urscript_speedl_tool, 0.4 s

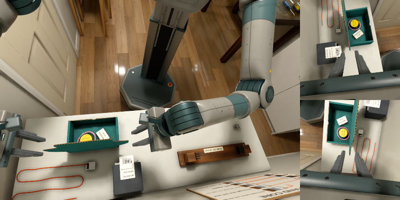R -280 556 58, 18 98 -1, 10 -3 -99, 34. L 35 582 98, -42 91 -6, -14 0 99, 34. Base. Camera 782, 14 90 40, 99 -15 0

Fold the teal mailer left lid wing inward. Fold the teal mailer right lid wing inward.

speedl(in_tool([0.000, 0.005, -0.001, 0.02, -0.01, -0.01]), a=5) # right
rq_move(188) # right
speedl(in_tool([-0.001, 0.000, -0.001, 0.00, 0.00, 0.00]), a=5) # left
rq_move(188) # left
set_base([0.000, 0.000, 0.000])
